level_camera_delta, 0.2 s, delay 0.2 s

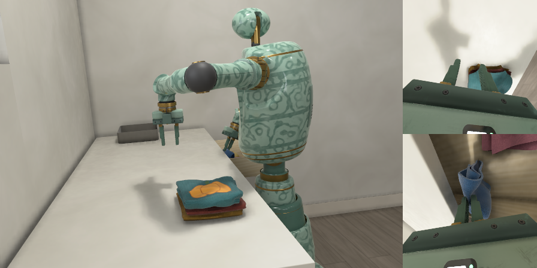R 109 505 1846, -43 89 -18, 88 46 15, 7. L -137 301 1263, 0 100 0, 100 0 -1, 41. Base. Camera 1282, -1 22 98, 100 6 0

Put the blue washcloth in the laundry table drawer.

R516517502500500502497 L500500500 B500500500
